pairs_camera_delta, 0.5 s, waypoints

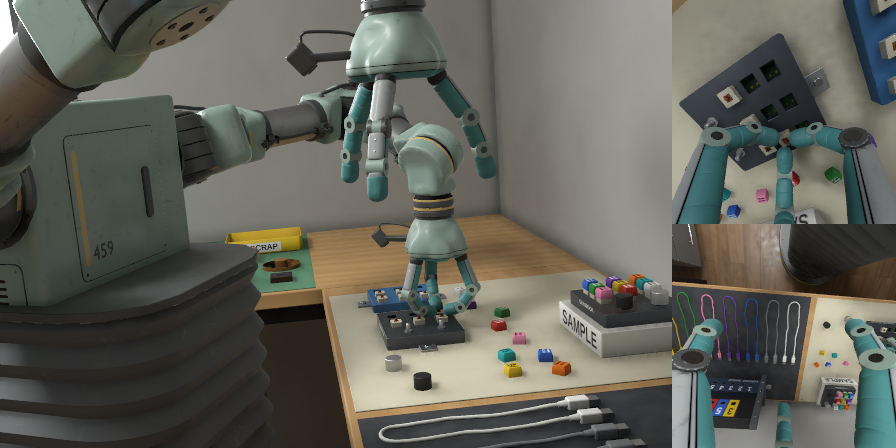R 66 -49 730, 8 98 18, 36 -20 91, 142, tips 0 -82 147, 71 41 147, -71 41 147. L 156 135 1144, 8 98 17, -7 -17 98, 14, tips 0 15 133, 13 -7 133, -13 -6 133. Base. Camera 374, -9 -98 -18

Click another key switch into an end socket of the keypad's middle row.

R: position x=-1 y=-1 z=+0 rotation rx=-0.1 ry=+0.0 rz=+0.0 | L: position x=+0 y=-3 z=+0 rotation rx=+0.3 ry=+0.2 rz=-0.6 grip=+3 thumb thumb_x=+0 thumb_y=+2 thumb_z=+0 index index_x=+2 index_y=-1 index_z=+0 middle middle_x=-2 middle_y=-1 middle_z=+0 | base forward=+0 left=+0 turn_left=+0.0
